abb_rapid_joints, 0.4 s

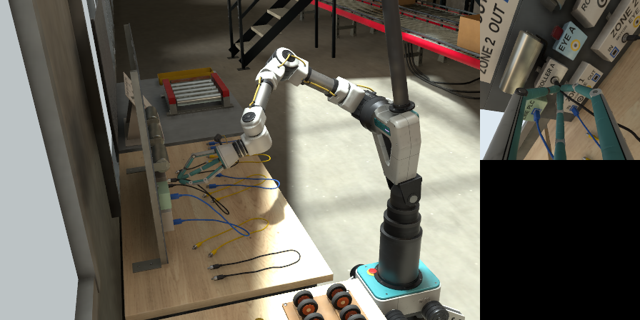R joints 135 10 -124 87 -132 56 102, 849 19 206, 94 -1 -34, -34 0 -94, 2, tips 0 -6 199, 7 4 200, -7 5 200. Torso joints 210. Base. Camera 963 1562 986, -18 -88 -43, -97 23 -7
MoveAbsJ [134.9,10.0,-124.2,87.2,-131.6,55.9,102.0], vmax, fine, tool0;
g_MoveTo 2.2;
Set_thumb [0.0,-6.1,199.2];
Set_index [6.8,4.2,200.4];
Set_middle [-7.0,4.6,200.0];
Set_torso [210.3];
Set_base [0.0,0.0,0.0];

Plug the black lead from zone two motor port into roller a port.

MoveAbsJ [133.8,9.8,-124.2,83.8,-131.3,54.1,99.9], vmax, fine, tool0;
g_MoveTo 0.0;
Set_thumb [0.0,0.8,196.7];
Set_index [-6.1,-3.8,195.1];
Set_middle [3.6,-2.5,195.7];
Set_base [-0.1,0.0,0.0];
